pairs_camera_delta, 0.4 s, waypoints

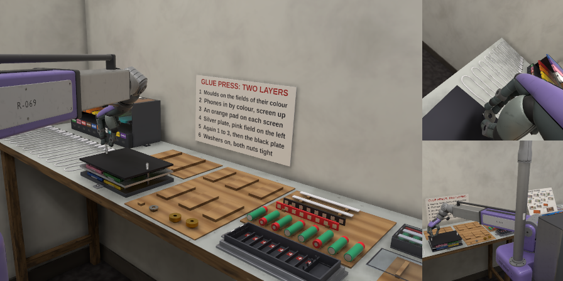R -325 2 1218, -4 96 29, -76 -22 61, 16, tips 15 31 122, 23 60 122, 6 63 123, -8 29 65, -18 31 58. Base. Camera 1237, 2 -96 -27

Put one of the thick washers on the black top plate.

position x=-12 y=+9 z=+22 rotation rx=+0.5 ry=+2.1 rz=+0.8 grip=-15 thumb thumb_x=+1 thumb_y=+11 thumb_z=-3 index index_x=+0 index_y=-5 index_z=-1 middle middle_x=+0 middle_y=-7 middle_z=-2 ring ring_x=+0 ring_y=+0 ring_z=-1 little little_x=+1 little_y=+0 little_z=+0 | base forward=+0 left=+0 turn_left=+0.0
